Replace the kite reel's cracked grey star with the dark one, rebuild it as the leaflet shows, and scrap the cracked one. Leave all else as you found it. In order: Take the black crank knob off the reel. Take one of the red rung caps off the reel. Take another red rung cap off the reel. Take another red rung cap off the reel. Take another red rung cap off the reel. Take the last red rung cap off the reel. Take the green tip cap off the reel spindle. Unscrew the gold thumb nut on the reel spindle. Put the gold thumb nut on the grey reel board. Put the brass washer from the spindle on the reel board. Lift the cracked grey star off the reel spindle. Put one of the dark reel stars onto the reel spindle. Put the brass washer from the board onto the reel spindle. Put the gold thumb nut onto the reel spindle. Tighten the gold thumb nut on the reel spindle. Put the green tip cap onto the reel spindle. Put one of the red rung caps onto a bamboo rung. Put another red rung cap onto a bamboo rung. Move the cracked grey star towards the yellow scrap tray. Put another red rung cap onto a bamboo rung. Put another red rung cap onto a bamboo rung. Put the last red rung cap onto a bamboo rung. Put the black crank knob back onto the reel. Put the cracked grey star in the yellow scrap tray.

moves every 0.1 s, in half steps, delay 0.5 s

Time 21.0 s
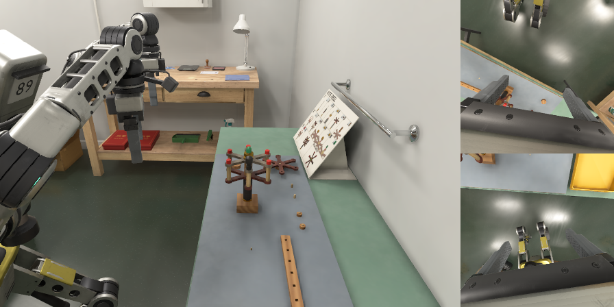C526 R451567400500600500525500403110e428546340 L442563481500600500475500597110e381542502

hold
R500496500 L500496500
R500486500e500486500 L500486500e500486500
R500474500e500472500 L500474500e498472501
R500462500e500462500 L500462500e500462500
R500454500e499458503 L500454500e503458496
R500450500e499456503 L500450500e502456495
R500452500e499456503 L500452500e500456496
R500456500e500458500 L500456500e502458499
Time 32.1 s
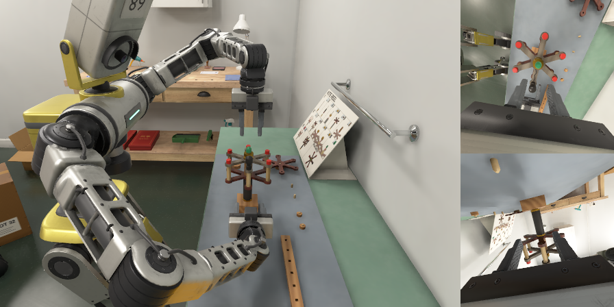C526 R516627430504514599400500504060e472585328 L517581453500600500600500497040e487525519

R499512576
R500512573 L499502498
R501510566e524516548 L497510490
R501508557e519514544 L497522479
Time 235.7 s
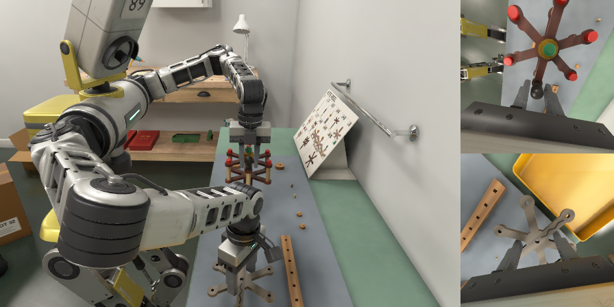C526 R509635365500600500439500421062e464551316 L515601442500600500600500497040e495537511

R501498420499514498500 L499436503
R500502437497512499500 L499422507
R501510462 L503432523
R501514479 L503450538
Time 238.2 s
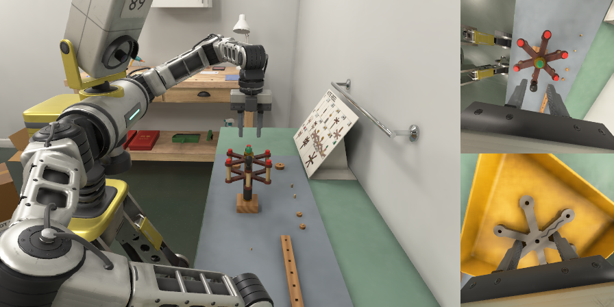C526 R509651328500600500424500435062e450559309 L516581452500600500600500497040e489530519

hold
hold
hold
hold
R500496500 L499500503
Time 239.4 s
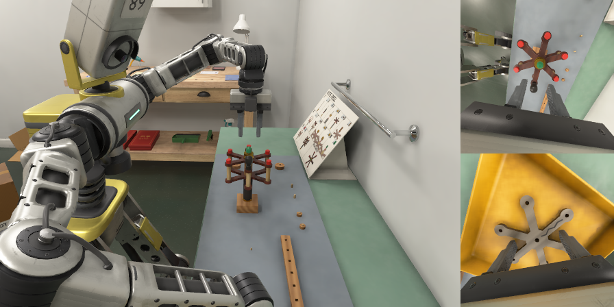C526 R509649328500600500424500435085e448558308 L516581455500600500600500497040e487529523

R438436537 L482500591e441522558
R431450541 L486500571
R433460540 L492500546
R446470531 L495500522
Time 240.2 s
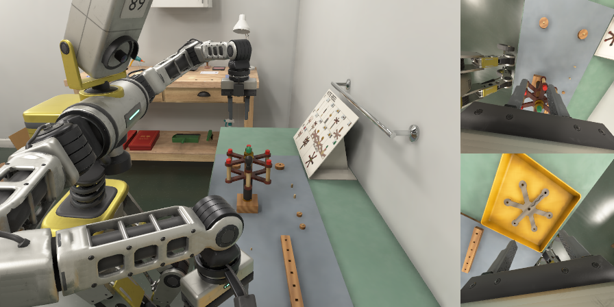C526 R494617337501600499424500435085e428557304 L508581492500600500600500497040e466538550

hold
hold
hold
hold
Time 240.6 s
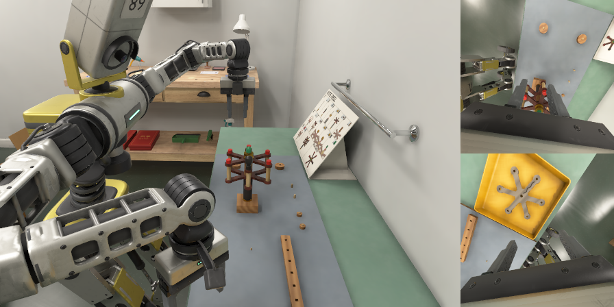C526 R487614341500600499424500435085e425558304 L508581494500600500600500497040e465538550

hold
hold
hold
hold
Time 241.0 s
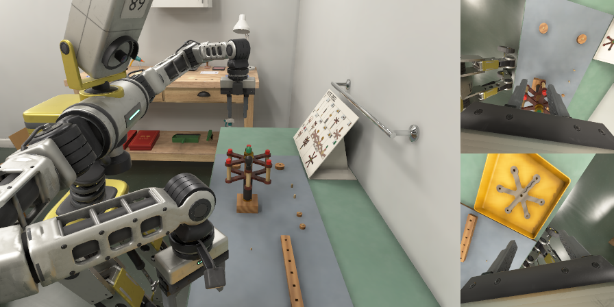C526 R487614341500600500424500435085e425558304 L508581494500600500600500497040e465538550

hold
hold
hold
hold
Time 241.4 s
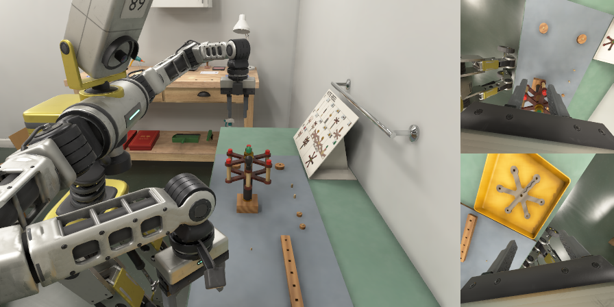C526 R487614341500600500424500435085e425558304 L508581494500600500600500497040e465538550

done
